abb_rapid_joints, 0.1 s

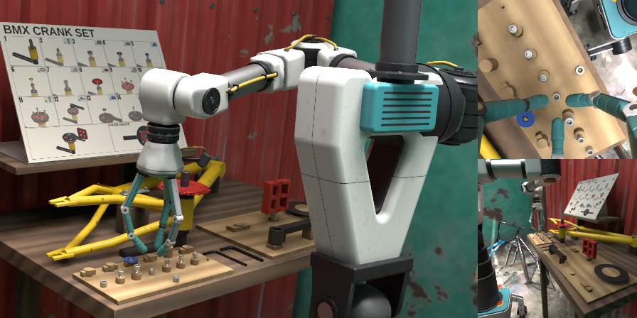R joints 98 11 -100 120 89 -81 -19, 405 116 64, -1 0 -100, -62 78 0, 24, tips 0 -18 200, 16 9 200, -16 9 199. Torso joints 307. Base. Camera -675 800 531, 76 -61 -22, -60 -79 11
MoveAbsJ [98.0,11.1,-99.6,120.4,89.1,-80.7,-19.4], vmax, fine, tool0;
g_MoveTo 23.7;
Set_thumb [0.0,-18.3,199.7];
Set_index [16.0,8.8,199.6];
Set_middle [-15.6,9.5,199.5];
Set_torso [306.7];
Set_base [0.0,0.0,0.0];

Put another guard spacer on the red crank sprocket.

MoveAbsJ [97.8,11.1,-99.9,120.4,88.7,-80.5,-19.4], vmax, fine, tool0;
g_MoveTo 23.4;
Set_thumb [0.0,-17.9,199.6];
Set_index [15.4,8.6,199.5];
Set_middle [-15.6,9.6,199.4];
Set_base [0.0,0.1,0.0];
